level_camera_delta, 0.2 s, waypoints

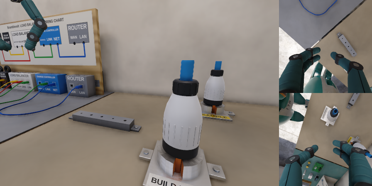R 173 -96 148, 0 100 0, -17 0 99, 38, tips 0 -28 145, 12 27 147, -12 28 147. L -264 -39 281, 1 100 -1, 89 -1 45, 26, tips 0 22 145, 12 -21 147, -12 -21 147. Base. Head 6 14. Camera 1020, 0 25 97, 100 0 0

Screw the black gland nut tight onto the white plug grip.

R529507493501501500501t500500500i500500500m500500500 L500500500500500502501t500500500i500500500m500500500 B500500500 E503500
